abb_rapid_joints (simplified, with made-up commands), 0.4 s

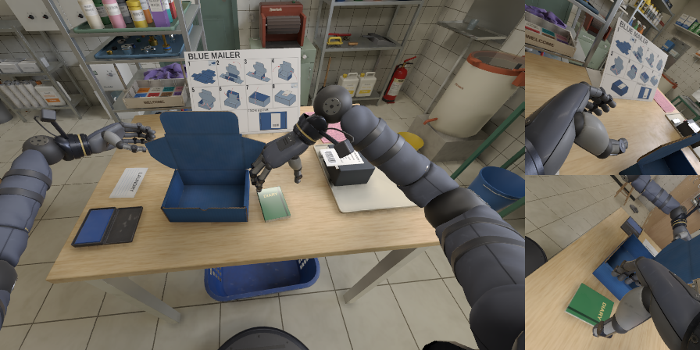R joints 58 33 -48 101 92 -88 -40, 474 -74 118, 0 0 -100, -15 99 0, 88, tips 15 -5 124, 21 98 125, 4 98 125, -13 99 122, -28 99 105. L joints 45 43 -23 59 116 -66 3, 653 295 135, -8 -94 -34, -100 9 0, 56, tips 15 -11 124, 21 -82 126, 4 -82 125, -13 -82 122, -27 -85 109. Torso joints 673. Base. Camera 129 -6 533, 67 -5 -74, -8 -100 0
T_ROB_R: MoveAbsJ [58.2,32.7,-48.0,101.2,91.7,-88.1,-40.2], v10, fine, tool0;
T_ROB_R: g_MoveTo 87.8;
T_ROB_R: Set_thumb [14.8,-4.8,124.2];
T_ROB_R: Set_index [20.8,98.1,125.2];
T_ROB_R: Set_middle [3.8,97.9,125.0];
T_ROB_R: Set_ring [-12.7,98.8,121.6];
T_ROB_R: Set_little [-27.8,98.6,105.4];
T_ROB_L: MoveAbsJ [45.2,42.8,-23.4,58.5,115.8,-65.8,2.9], v10, fine, tool0;
T_ROB_L: g_MoveTo 56.1;
T_ROB_L: Set_thumb [14.7,-11.2,124.1];
T_ROB_L: Set_index [20.9,-82.5,125.7];
T_ROB_L: Set_middle [4.1,-82.2,125.4];
T_ROB_L: Set_ring [-12.7,-82.4,121.9];
T_ROB_L: Set_little [-27.5,-84.8,109.3];
Set_torso [673.4];
Set_base [0.0,0.0,0.0];

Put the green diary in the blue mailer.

T_ROB_R: MoveAbsJ [55.2,32.9,-49.1,100.5,89.5,-85.8,-42.8], v80, fine, tool0;
T_ROB_R: g_MoveTo 87.4;
T_ROB_R: Set_thumb [14.9,-4.9,123.8];
T_ROB_R: Set_index [20.8,98.3,125.2];
T_ROB_R: Set_middle [3.8,98.1,125.0];
T_ROB_R: Set_ring [-12.6,98.9,121.2];
T_ROB_R: Set_little [-27.3,98.4,105.4];
T_ROB_L: g_MoveTo 56.4;
T_ROB_L: Set_thumb [14.8,-11.0,124.1];
T_ROB_L: Set_index [20.9,-82.6,125.7];
T_ROB_L: Set_middle [4.2,-82.3,125.4];
T_ROB_L: Set_ring [-12.6,-82.6,122.0];
T_ROB_L: Set_little [-27.1,-84.9,109.2];
